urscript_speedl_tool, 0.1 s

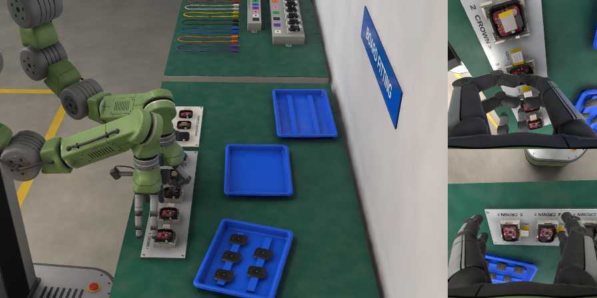R -187 1017 1229, 0 100 -5, 3 5 100, 126, tips 18 -74 147, 18 74 147, -18 74 147, -18 -74 147. L -145 1039 1371, 8 100 -3, 96 -8 -28, 0, tips 0 0 147, 18 -11 108, -18 -11 108, -18 12 108. Base. Camera 1883, 0 55 83, 100 0 0

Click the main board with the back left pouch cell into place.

speedl(in_tool([-0.004, -0.002, 0.003, 0.00, 0.00, 0.00]), a=5) # right
rq_move(0) # right
set_thumb([0.000, 0.000, 0.000]) # right
set_index([0.000, 0.000, 0.000]) # right
set_middle([0.000, 0.000, 0.000]) # right
set_ring([0.000, 0.000, 0.000]) # right
speedl(in_tool([-0.002, 0.008, -0.047, 0.00, 0.00, 0.00]), a=5) # left
rq_move(243) # left
set_thumb([0.000, 0.000, 0.000]) # left
set_index([0.000, 0.000, 0.000]) # left
set_middle([0.000, 0.000, 0.000]) # left
set_ring([0.000, 0.000, 0.000]) # left
set_base([0.000, 0.000, 0.00])
